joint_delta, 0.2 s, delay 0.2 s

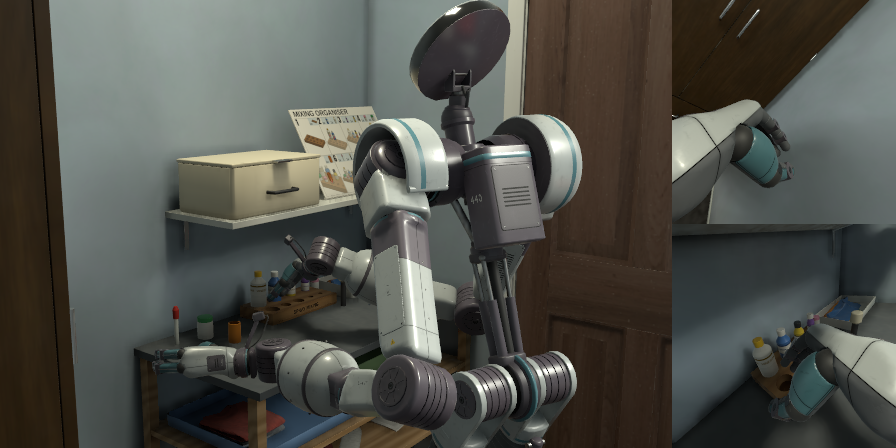R joints 45 5 -55 104 -20 -82 111, 687 187 102, 46 51 -73, 76 -65 2, 62, tips 22 17 153, 30 99 155, 6 99 154. L joints -27 15 22 126 -62 -52 172, 332 614 98, 91 38 -18, 37 -93 -9, 22, tips 21 -37 154, 30 -80 155, 6 -79 155. Torso joints 511. Base. Camera -1296 1068 718, 86 -47 -19, -48 -88 0

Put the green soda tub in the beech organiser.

R517460466478529489457501t500500500i500500500m500500500 L500500500500500500500501t500500500i500500500m500501500 B500500500
